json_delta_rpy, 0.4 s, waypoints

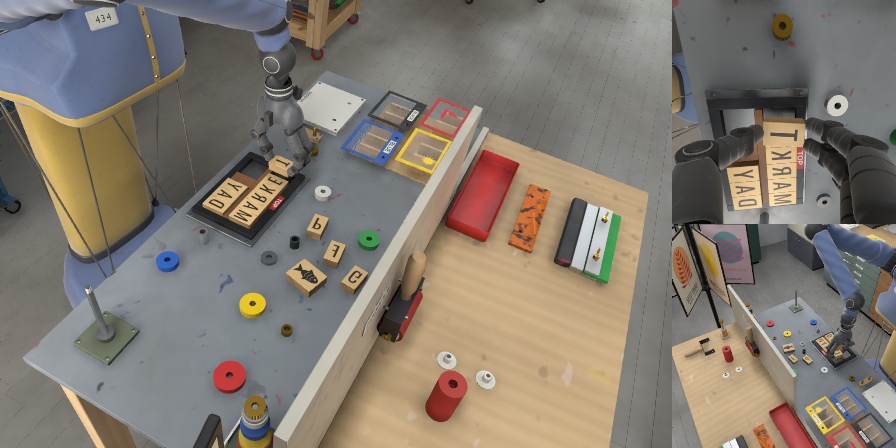R 587 50 81, 8 0 -100, 100 4 8, 51, tips 0 -37 176, 15 36 178, -15 36 178. Base. Camera 1172 -742 938, -32 60 -73, 82 56 11

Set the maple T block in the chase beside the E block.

{"arm": {"position": {"x": -2.9, "y": 9.4, "z": -10.7}, "rotation": {"roll": 0.1, "pitch": 1.2, "yaw": 4.2}, "grip": 0.24, "thumb": {"thumb_x": 0.0, "thumb_y": 8.9, "thumb_z": -1.8}, "index": {"index_x": 0.0, "index_y": -6.7, "index_z": -1.1}, "middle": {"middle_x": 0.0, "middle_y": -6.7, "middle_z": -1.0}}}
